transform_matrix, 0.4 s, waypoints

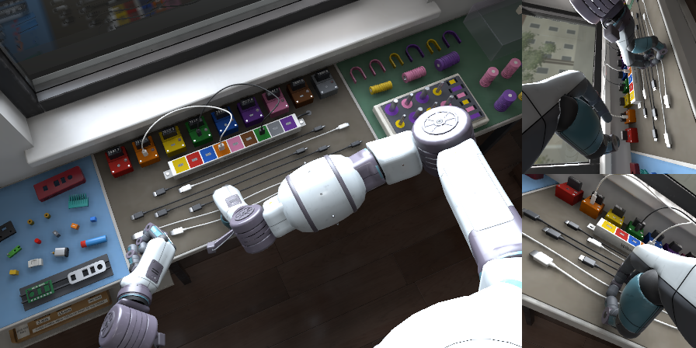R 545 86 0, -1 6 -100, 100 -4 -1, 0, tips 24 50 134, 28 67 136, 9 54 93. L 511 296 181, 71 25 -66, -46 88 -16, 13, tips 21 -34 153, 23 -82 155, 9 -54 93. Base. Camera 148 151 1299, 34 -14 -93, -39 -92 0
right matrix: 0.036 0.999 -0.006 0.545 0.997 -0.035 0.062 0.086 0.062 -0.008 -0.998 0.000; gripper: 0.000; thumb: 0.024 0.050 0.134; index: 0.028 0.067 0.136; middle: 0.009 0.054 0.093
left matrix: -0.537 -0.455 0.710 0.511 -0.411 0.876 0.251 0.296 -0.736 -0.157 -0.658 0.181; gripper: 0.013; thumb: 0.021 -0.034 0.153; index: 0.023 -0.082 0.155; middle: 0.009 -0.054 0.093
base: 0.000 0.000 0.000

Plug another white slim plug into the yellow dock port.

right matrix: 0.027 1.000 -0.006 0.542 0.998 -0.026 0.062 0.055 0.062 -0.007 -0.998 0.040; thumb: 0.025 0.061 0.128; index: 0.030 0.055 0.130; middle: 0.009 0.054 0.086
left matrix: -0.536 -0.458 0.709 0.511 -0.411 0.876 0.254 0.297 -0.738 -0.155 -0.657 0.181; index: 0.022 -0.082 0.155
